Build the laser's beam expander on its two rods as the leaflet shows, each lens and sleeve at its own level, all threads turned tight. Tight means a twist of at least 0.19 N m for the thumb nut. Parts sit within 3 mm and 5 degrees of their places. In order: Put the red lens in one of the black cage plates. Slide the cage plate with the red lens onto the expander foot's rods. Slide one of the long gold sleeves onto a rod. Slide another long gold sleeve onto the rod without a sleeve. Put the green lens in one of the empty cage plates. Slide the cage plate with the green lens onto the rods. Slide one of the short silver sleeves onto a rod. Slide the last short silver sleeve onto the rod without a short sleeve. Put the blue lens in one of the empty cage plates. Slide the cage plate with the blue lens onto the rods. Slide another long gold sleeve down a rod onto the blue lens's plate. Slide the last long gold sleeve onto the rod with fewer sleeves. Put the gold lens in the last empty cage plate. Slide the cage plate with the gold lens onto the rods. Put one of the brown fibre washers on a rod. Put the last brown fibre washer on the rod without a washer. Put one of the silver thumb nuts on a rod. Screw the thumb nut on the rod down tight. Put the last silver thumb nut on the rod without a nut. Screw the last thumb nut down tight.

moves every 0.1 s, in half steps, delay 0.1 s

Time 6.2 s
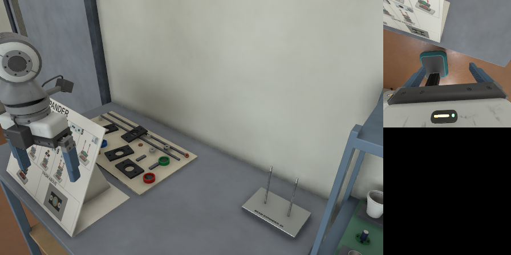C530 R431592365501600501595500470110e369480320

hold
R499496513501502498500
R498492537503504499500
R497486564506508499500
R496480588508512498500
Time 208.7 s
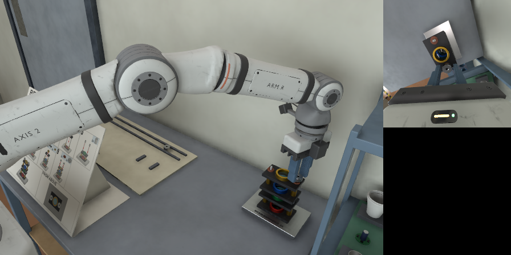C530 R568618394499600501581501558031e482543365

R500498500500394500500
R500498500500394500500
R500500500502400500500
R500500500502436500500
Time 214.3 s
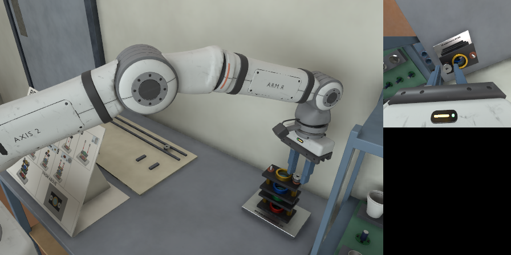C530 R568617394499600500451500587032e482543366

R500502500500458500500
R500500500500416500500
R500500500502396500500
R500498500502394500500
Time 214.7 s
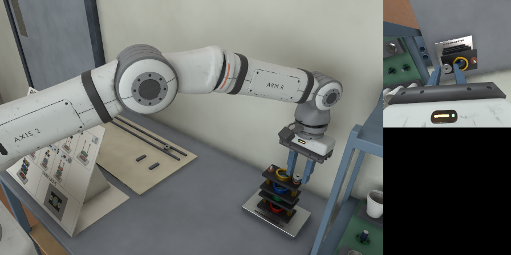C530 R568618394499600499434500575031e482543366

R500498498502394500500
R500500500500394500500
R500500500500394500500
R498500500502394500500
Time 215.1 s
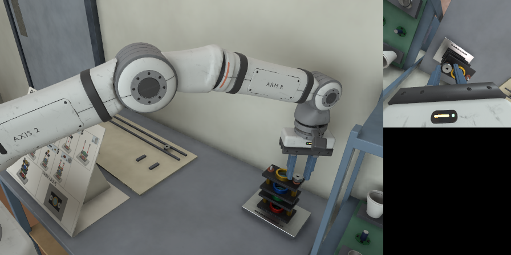C530 R568618394500600499400500497031e482542366

R498498500502394500500
R500498500500394500500
R502498500500392500500
R500500500500392502500
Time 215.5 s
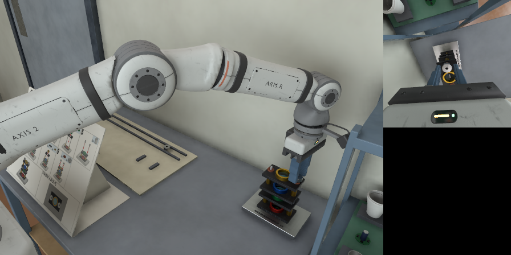C530 R568618394501600500425501434031e481541366

R500500498502394502500
R500500500502394500500
R498500500502394500500
R498498500500394500500
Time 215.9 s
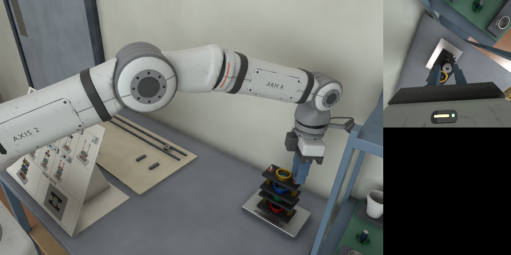C530 R568618394500600501494501400031e481542365

R500498500500394500500
R500498500502394500500
R500500500502394500500
R500500498500394500500
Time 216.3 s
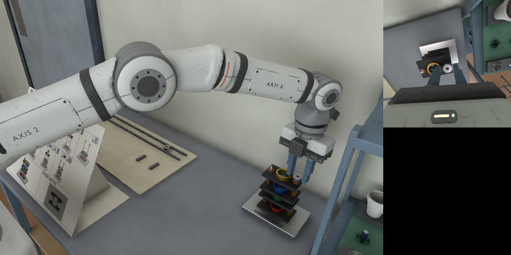C530 R568617394500600501573501432031e481542365

R500500500500394500500
R500500500500392500500
R498500500502392500500
R498500500502394500500
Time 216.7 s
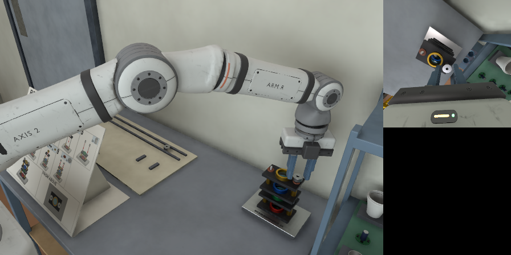C530 R568618394500600501600500503031e482542365

R500498500500394500500
R500498500500394500500
R500500500500394500500
R500500498502400500500
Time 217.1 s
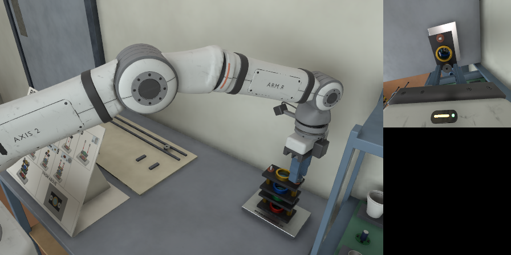C530 R568617394499600500568500573031e482543365

R500500500502436500500
hold
hold
R500498500500500500469
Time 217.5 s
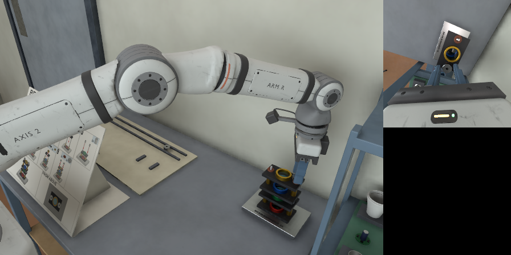C530 R568618394499600500527500596031e482543365

hold
hold
hold
hold
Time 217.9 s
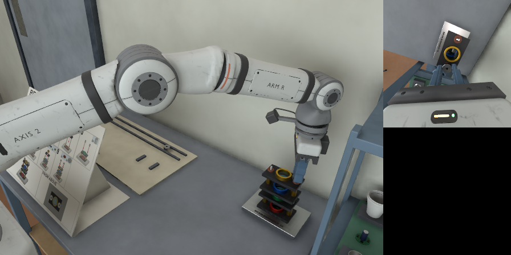C530 R568617394499600500527500596024e482543365

R500500500
R500500500500508500500
R500500500498544500500
R500500500498584500500
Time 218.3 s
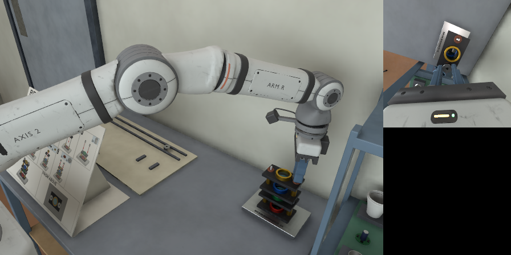C530 R568617394499600500527500596022e482543365

R500500500498602500500
R500500500498606500500
R500500500498606500500
R500500500498606500500
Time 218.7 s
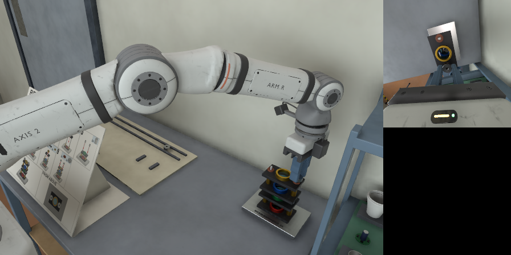C530 R568617394499600501583500556022e482543365

R500500500498608500500
R500500500498608500500
R500500500500606500500
R500500500500606500500
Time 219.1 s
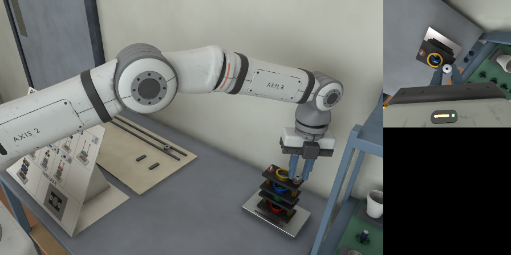C530 R568617394500600501598500481022e482543365

R498500500498606500500
R498500500498606500500
R498500500498608500500
R498500500498608500500
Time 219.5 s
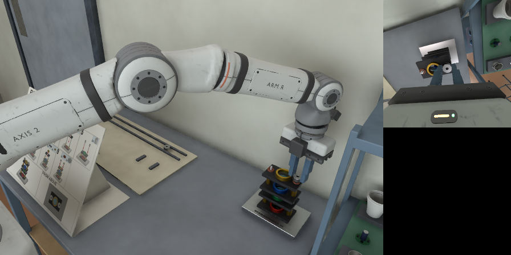C530 R568617394500600501556501417022e482542365

R498500500498606500500
R498500500498606500500
R498500500498606500500
R498500500498606500500
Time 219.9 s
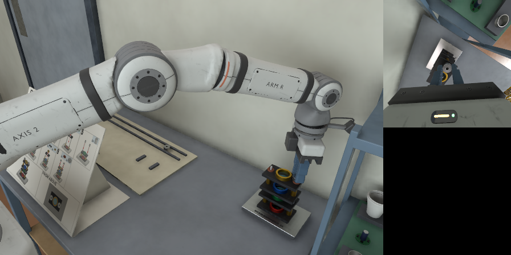C530 R568618394501600501481501402022e481542365

R498500500498608500500
R498500502498608500500
R498500502498606500500
R498500502500606500500
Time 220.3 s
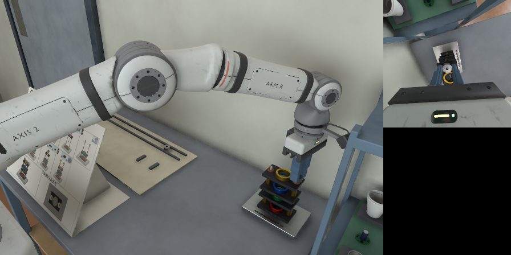C530 R568618394501600500423501437022e481542366

R498500502500606500500
R500500502500606500500
R500500502500606500500
R500500502498608500500
